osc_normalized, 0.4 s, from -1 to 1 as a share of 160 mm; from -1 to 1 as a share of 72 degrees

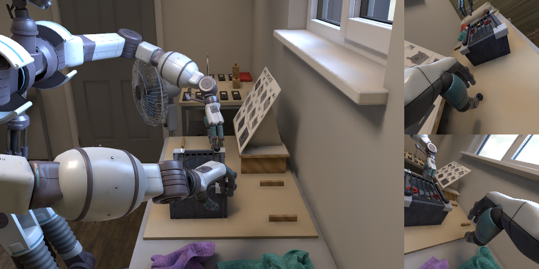R 631 -267 1035, 32 35 -88, 59 66 47, 36, tips 21 29 153, 34 86 155, 9 86 154. L 623 363 940, 2 -4 -100, -32 95 -4, 40, tips 21 -28 153, 34 -87 154, 9 -88 154. Base. Camera 606 -1193 1588, -2 93 -37, 100 1 -3

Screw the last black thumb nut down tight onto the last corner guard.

[0.000, 0.000, 0.000, 0.000, 0.000, 0.000, 0.39, 0.000, 0.000, 0.000, 0.000, 0.000, 0.000, 0.000, 0.000, 0.000, 0.014, -0.003, -0.198, 0.000, 0.000, 0.000, 0.33, 0.000, 0.000, 0.000, 0.000, 0.000, 0.000, 0.000, 0.000, 0.000, 0.000, 0.000, 0.000]
